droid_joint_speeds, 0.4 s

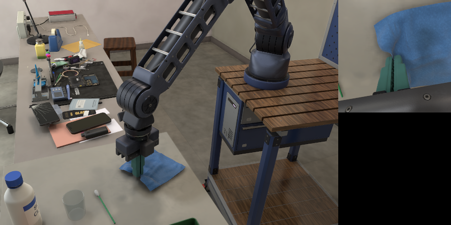R joints -44 48 -11 83 11 48 87, 816 436 875, 4 3 -100, -83 -55 -5, 2. Camera 899 1084 1459, -21 -83 -52, -97 24 2

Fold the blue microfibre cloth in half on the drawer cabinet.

[-0.07, -0.39, 0.01, 0.69, 0.04, -1.00, -0.06, 1.00]
